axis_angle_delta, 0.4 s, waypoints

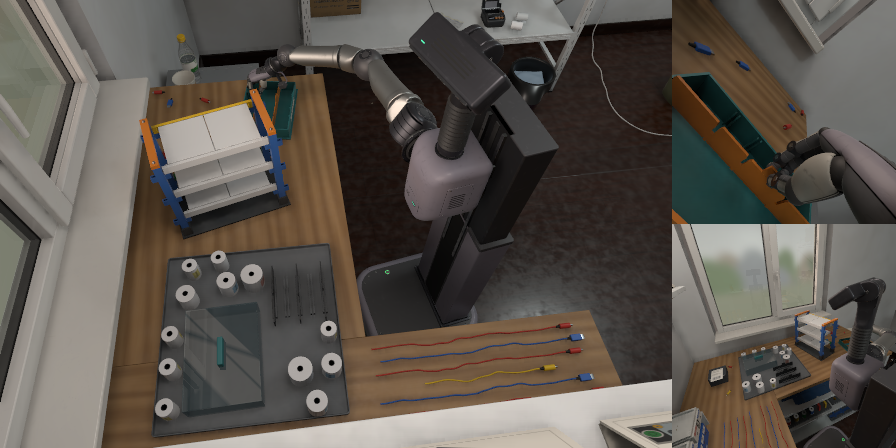R 425 -673 63, 14 -7 -99, 93 -35 15, 0, tips 12 34 103, 21 43 104, 5 43 105, -9 37 47. Base. Camera 523 646 1207, -15 -52 -84, -96 28 0

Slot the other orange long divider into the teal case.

position: 0.0 0.0 -1.1; rotation: 0.46 -0.54 -0.71 0.1; thumb: 0.5 3.2 -1.9; index: -0.6 -1.6 -0.9; middle: -0.3 -2.1 -1.6; ring: 0.0 0.0 0.0
base: 0.0 0.0 0.0
